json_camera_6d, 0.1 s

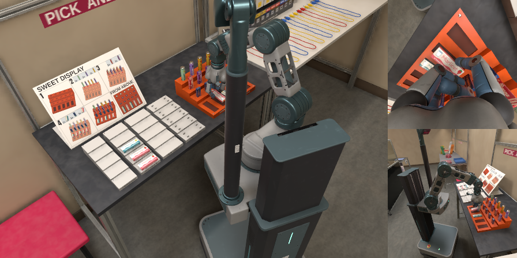R 107 -177 1510, 2 65 76, -69 -54 48, 0, tips 0 23 127, 22 0 160, 0 -18 94, -22 0 160. Base. Camera 1875, -6 -70 -71
{"arm": {"position": [0.107, -0.177, 1.510], "rotation": [-0.720, 0.537, -0.439, -0.694, -0.537, 0.480], "gripper": 0.000, "thumb": [0.000, 0.023, 0.127], "index": [0.022, 0.000, 0.160], "middle": [0.000, -0.018, 0.094], "ring": [-0.022, 0.000, 0.160]}, "base": [0.000, 0.000, 0.000]}

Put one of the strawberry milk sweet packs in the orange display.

{"arm": {"position": [0.110, -0.170, 1.517], "rotation": [-0.714, 0.545, -0.439, -0.700, -0.535, 0.473], "gripper": 0.000, "thumb": [0.000, 0.028, 0.121], "index": [0.004, 0.000, 0.152], "middle": [0.000, -0.023, 0.094], "ring": [-0.004, 0.000, 0.152]}, "base": [0.000, 0.000, 0.001]}
